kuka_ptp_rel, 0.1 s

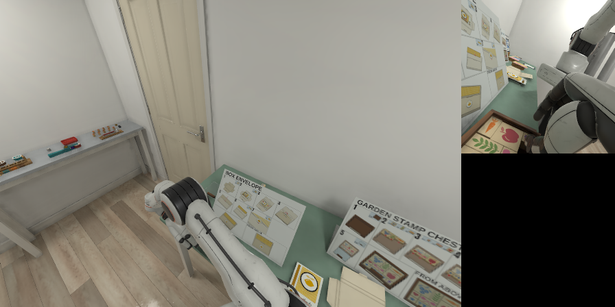R joints -29 61 75 -68 142 128, 459 126 64, -28 -44 -85, -76 -44 48, 16, tips 21 40 176, 23 93 178, 8 62 105, -14 57 94, -30 55 85. Torso joints 581. Base. Camera 26 132 844, 78 -24 -57, -29 -96 0

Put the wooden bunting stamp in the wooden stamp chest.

GRIP(15.5)
